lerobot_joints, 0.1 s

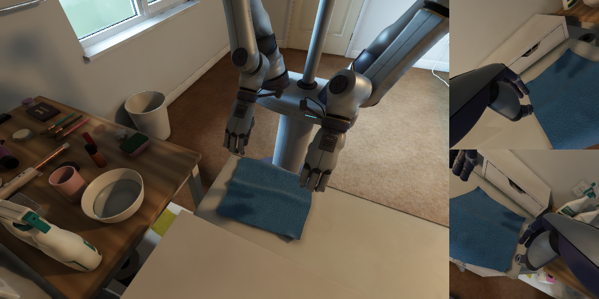R joints -23 37 110 98 -26 -95, 482 -49 840, -3 -1 -100, 100 9 -3, 25, tips 16 31 137, 24 72 138, 6 72 137, -14 72 134. L joints -3 28 134 -133 29 131, 512 172 852, 1 1 -100, -100 -9 -1, 24, tips 16 -31 137, 24 -72 138, 5 -72 138, -14 -72 133. Camera 924 191 1358, -56 -40 -73, -54 84 -5
{"right_j1.pos": -22.6, "right_j2.pos": 36.6, "right_j3.pos": 109.7, "right_j4.pos": 98.5, "right_j5.pos": -26.1, "right_j6.pos": -95.4, "right_grip.pos": 23, "right_thumb_x.pos": 16.2, "right_thumb_y.pos": 30.7, "right_thumb_z.pos": 136.7, "right_index_x.pos": 24.3, "right_index_y.pos": 71.6, "right_index_z.pos": 137.8, "right_middle_x.pos": 5.5, "right_middle_y.pos": 72.3, "right_middle_z.pos": 137.4, "right_ring_x.pos": -13.7, "right_ring_y.pos": 72.4, "right_ring_z.pos": 133.5, "left_j1.pos": -3.1, "left_j2.pos": 27.9, "left_j3.pos": 133.7, "left_j4.pos": -133.1, "left_j5.pos": 29.3, "left_j6.pos": 130.5, "left_grip.pos": 23, "left_thumb_x.pos": 16.4, "left_thumb_y.pos": -31.0, "left_thumb_z.pos": 136.7, "left_index_x.pos": 24.3, "left_index_y.pos": -71.6, "left_index_z.pos": 137.8, "left_middle_x.pos": 5.5, "left_middle_y.pos": -72.2, "left_middle_z.pos": 137.6, "left_ring_x.pos": -13.7, "left_ring_y.pos": -72.2, "left_ring_z.pos": 133.4}

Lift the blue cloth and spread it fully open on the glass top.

{"right_j1.pos": -21.8, "right_j2.pos": 36.5, "right_j3.pos": 110.9, "right_j4.pos": 96.8, "right_j5.pos": -23.6, "right_j6.pos": -96.3, "right_grip.pos": 23, "right_thumb_x.pos": 16.2, "right_thumb_y.pos": 30.9, "right_thumb_z.pos": 136.7, "right_index_x.pos": 24.3, "right_index_y.pos": 71.7, "right_index_z.pos": 137.9, "right_middle_x.pos": 5.5, "right_middle_y.pos": 72.6, "right_middle_z.pos": 137.3, "right_ring_x.pos": -14.0, "right_ring_y.pos": 72.5, "right_ring_z.pos": 133.5, "left_j1.pos": -3.1, "left_j2.pos": 27.9, "left_j3.pos": 133.7, "left_j4.pos": -133.1, "left_j5.pos": 29.3, "left_j6.pos": 130.6, "left_grip.pos": 23, "left_thumb_x.pos": 16.5, "left_thumb_y.pos": -31.0, "left_thumb_z.pos": 136.4, "left_index_x.pos": 24.5, "left_index_y.pos": -71.9, "left_index_z.pos": 137.8, "left_middle_x.pos": 5.5, "left_middle_y.pos": -72.9, "left_middle_z.pos": 137.6, "left_ring_x.pos": -13.3, "left_ring_y.pos": -72.2, "left_ring_z.pos": 133.4}
